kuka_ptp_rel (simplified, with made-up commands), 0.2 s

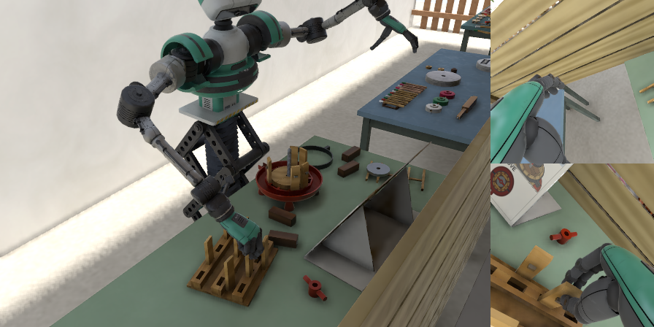R joints 79 77 -104 77 117 -27 -34, 503 -493 873, 2 1 -100, 97 26 2, 6, tips 15 36 124, 23 56 125, 6 57 125, -10 40 62, -21 40 56. L joints 55 75 -22 101 64 -92 32, 485 457 1193, -1 0 -100, -94 -34 1, 96, tips 15 32 111, 21 -125 111, 4 -125 113, -12 -126 108, -30 -122 88. Torso joints 325. Base. Camera 1064 -1177 1695, -54 66 -52, 78 62 -3

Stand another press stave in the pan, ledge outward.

R: PTP_REL {A1 2.38, A2 1.84, A3 0.77, A4 2.26, A5 -3.56, A6 -2.61, A7 3.34}
R: GRIP(0.0)
R: SET_index({index_x 0.3, index_y -1.2, index_z -0.3})
R: SET_ring({ring_x 0.0, ring_y 0.0, ring_z -1.4})
R: SET_little({little_x -0.4, little_y -0.5, little_z -1.2})
